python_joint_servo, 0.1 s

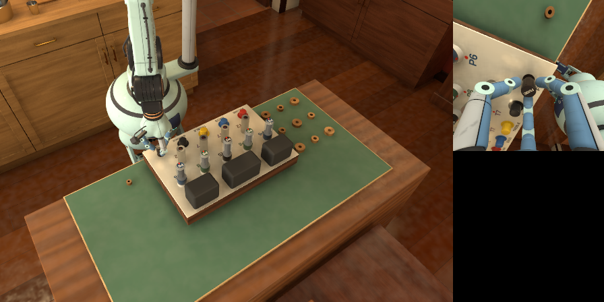R joints 22 0 135 5 37 162, 279 -117 106, 0 0 -100, -99 13 0, 29, tips 0 -23 146, 19 11 146, -20 11 146. Torso joints 269. Base. Camera 1017 -381 999, -52 38 -77, 56 83 3
arm.servo_j([0.387, 0.002, 2.355, 0.089, 0.654, 2.819])
arm.gripper.move(0.029)
arm.move_thumb(0.000, -0.023, 0.146)
arm.move_index(0.019, 0.011, 0.146)
arm.move_middle(-0.020, 0.011, 0.146)
torso.move(0.269)
base.move(0.000, 0.000, 0.000)

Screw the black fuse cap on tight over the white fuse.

arm.servo_j([0.386, -0.004, 2.360, 0.087, 0.647, 2.464])
arm.gripper.move(0.032)
arm.move_thumb(0.000, -0.024, 0.147)
arm.move_index(0.021, 0.012, 0.147)
arm.move_middle(-0.021, 0.012, 0.147)
